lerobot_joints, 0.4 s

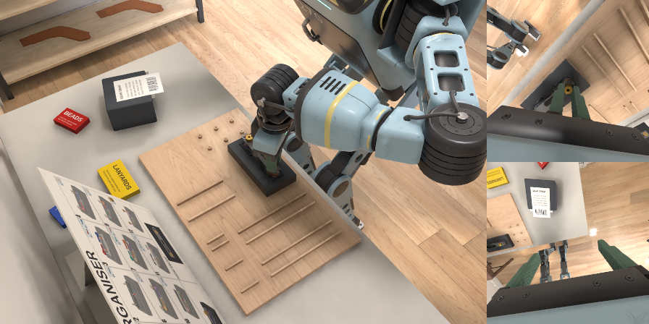R joints 161 49 -95 104 121 -107 58, 438 -249 339, 0 0 -100, 0 -100 0, 110. L joints 130 54 -101 126 91 -83 -165, 418 224 73, 0 0 -100, 84 54 0, 15. Torso joints 340. Base. Camera 800 732 860, -33 -54 -78, -84 55 -3
{"right_j1.pos": 160.6, "right_j2.pos": 48.7, "right_j3.pos": -95.1, "right_j4.pos": 103.5, "right_j5.pos": 121.4, "right_j6.pos": -107.1, "right_j7.pos": 58.5, "right_grip.pos": 100, "left_j1.pos": 129.6, "left_j2.pos": 54.0, "left_j3.pos": -101.2, "left_j4.pos": 126.1, "left_j5.pos": 91.0, "left_j6.pos": -83.5, "left_j7.pos": -165.4, "left_grip.pos": 13, "t1.pos": 340.0, "forward.pos": 0.0, "left.pos": 0.0, "turn_left.pos": 0.0}

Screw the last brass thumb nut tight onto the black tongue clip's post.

{"right_j1.pos": 160.8, "right_j2.pos": 48.6, "right_j3.pos": -95.0, "right_j4.pos": 103.4, "right_j5.pos": 121.5, "right_j6.pos": -107.2, "right_j7.pos": 58.5, "right_grip.pos": 100, "left_j1.pos": 130.6, "left_j2.pos": 54.0, "left_j3.pos": -102.1, "left_j4.pos": 126.2, "left_j5.pos": 91.4, "left_j6.pos": -83.0, "left_j7.pos": -140.8, "left_grip.pos": 27, "t1.pos": 338.8, "forward.pos": 0.1, "left.pos": 0.0, "turn_left.pos": 0.0}
